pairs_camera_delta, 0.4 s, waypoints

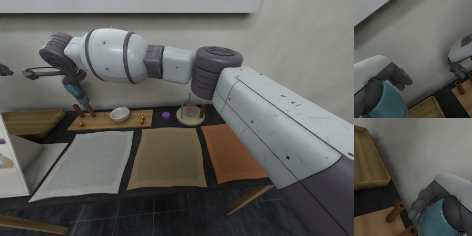R -433 -73 550, 0 74 67, -71 -47 52, 35, tips 22 30 153, 30 85 154, 5 85 154. L -597 -118 359, 0 74 67, 9 67 -74, 119, tips 21 13 152, 30 -130 154, 6 -130 154. Base. Head -5 42. Camera 411, 0 -74 -67

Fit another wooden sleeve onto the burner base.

R: position x=+0 y=+16 z=+13 rotation rx=+0.0 ry=-0.3 rz=+0.4 grip=+1 thumb thumb_x=+0 thumb_y=+0 thumb_z=+0 middle middle_x=+0 middle_y=+0 middle_z=+0 | L: position x=+0 y=+0 z=+0
